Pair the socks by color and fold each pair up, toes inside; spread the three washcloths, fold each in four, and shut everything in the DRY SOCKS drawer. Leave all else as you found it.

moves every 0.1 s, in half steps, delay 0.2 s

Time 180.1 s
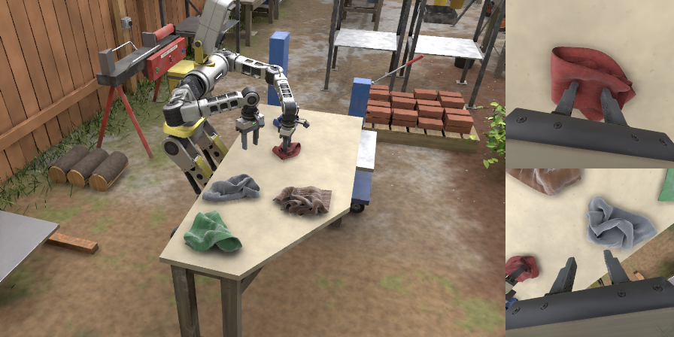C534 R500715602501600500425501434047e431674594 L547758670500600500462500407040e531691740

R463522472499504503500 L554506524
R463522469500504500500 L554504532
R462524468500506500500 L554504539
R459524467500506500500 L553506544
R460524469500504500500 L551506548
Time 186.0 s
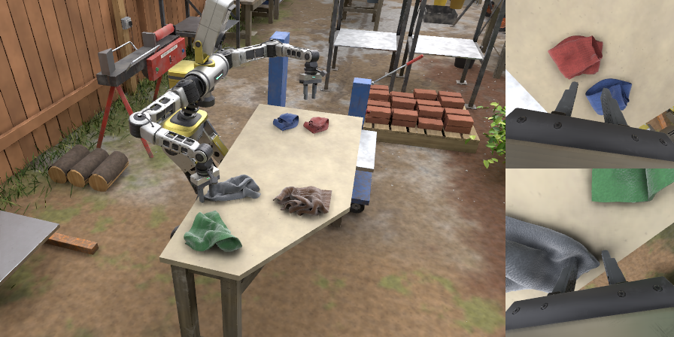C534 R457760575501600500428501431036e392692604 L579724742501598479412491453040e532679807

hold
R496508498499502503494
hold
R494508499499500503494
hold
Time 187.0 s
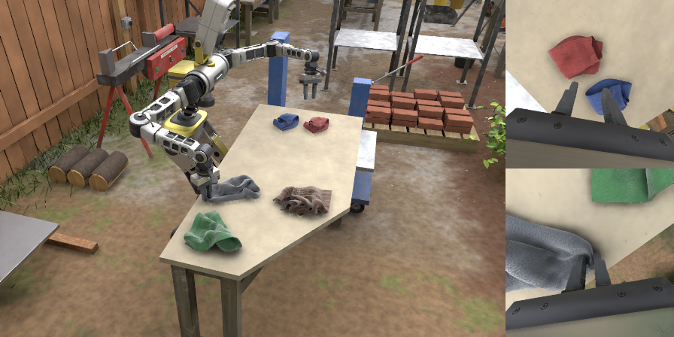C534 R457760575501600500428501431011e393691604 L579724742501598479412491453040e532679807

hold
R496508501500502500497
hold
R496508501501500502500
hold
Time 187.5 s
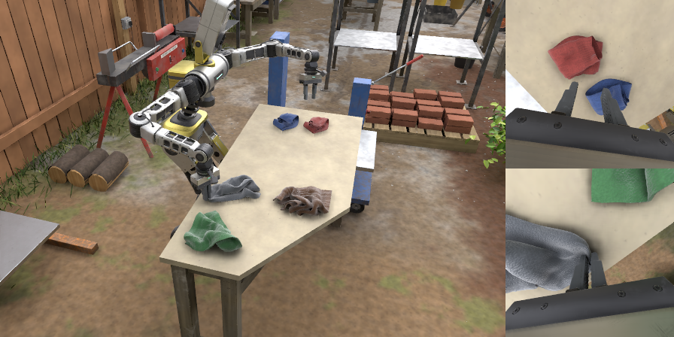C534 R457760575501600500427500431006e393691604 L579724742501598479412491453040e532679807

R496510501501500502497
R496508501501500502504
R496508501501500502504
hold
hold
hold
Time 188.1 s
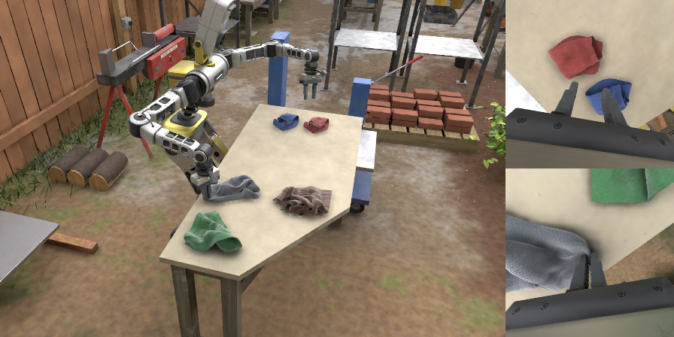C534 R457760575501600500428501431006e393691604 L579724742501598479412491453040e532679807

R501492502502500499500 L499496498499504498500
R506472506503500498500 L497492499497506499500
R517446511506500494500 L496488501494510499500
R523426514509500492500e498504501 L494486502492514498500
R526420514511498491500e508510497 L492486503492514498500
R529422515510498489500e513506494 L491488501492514498500
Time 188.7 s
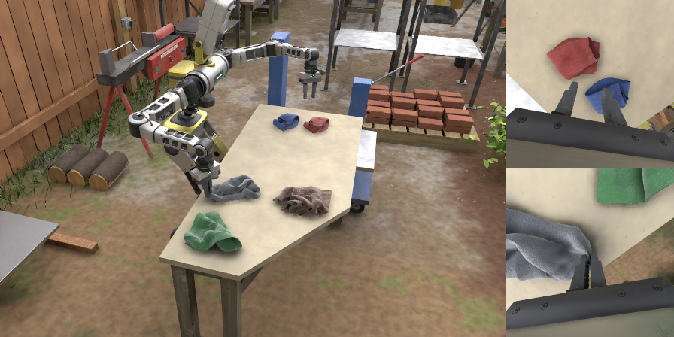C534 R460752576504600503428505431005e392691605 L579722742501597476409491459040e531679808

R531424515510498489500 L491488501492516498500
R531426518510498489500 L492488503492516498500
R534424516510498489500 L492488503492514498500
R537426516510498486500 L491490504492514498500
R541426519512496485500 L491490504492514498500
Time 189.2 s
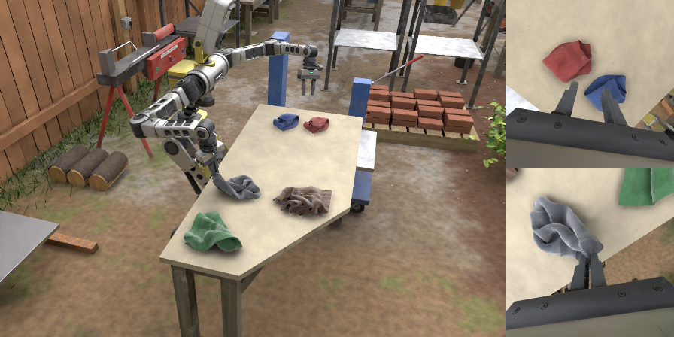C534 R467731580514598512430518431005e395692603 L576719742499595469404490473040e529679812

R542426520512496485500 L489490502493514500500
R545428521510496486500 L489490502493514500500
R546430523510496486500 L491490504492516498500
R547430524510496486500 L489490505492516498500
R548430526510496486500 L488492503493514500500
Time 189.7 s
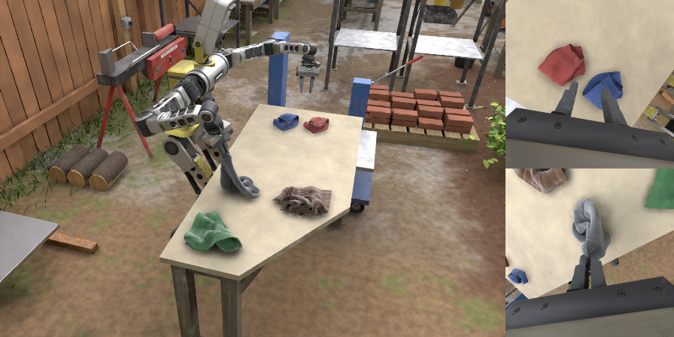C534 R479711586525594522436533431005e402688599 L574716743495592462402489486040e527680815

R548432526510498486500 L488492500492514498500
R548434526509498485500 L490490499492514498500
R547436529509496485500 L491490501493514497500
R549438530507496486500 L491492501493514497500
R551440534507498486500 L490492499491514497500
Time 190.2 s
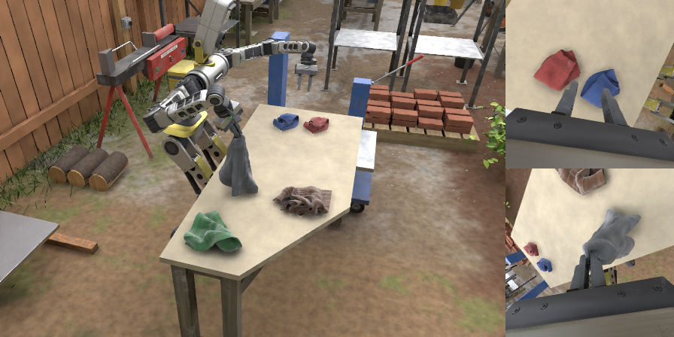C534 R491693593536588530443547432005e411681596 L571713744491589456400490501040e526681817

R550440536507498486500 L490492499491514497500
R550440536506496487500 L490490499491512497500
R551440538506496487500e524484501 L490490499491512497500e494496509
R552442543507498486500e530468502 L490492499492514495500
R552444543507498486500 L489492498493514497500
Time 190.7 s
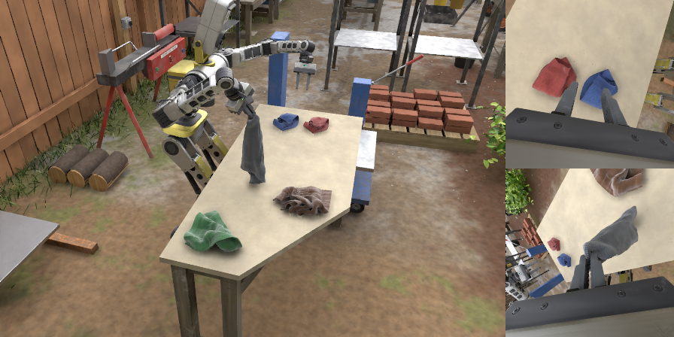C534 R505677602545581537452557434005e421675594 L568711744488586450401494514040e524681819

R553444544506496487500 L489492498492514498500
R553448544506496487500 L490492499492512498500
R544460538505498490500 L493494500493510497500
R532472527505498492500 L494494499496508498500
R516484513 L496498498497504499500
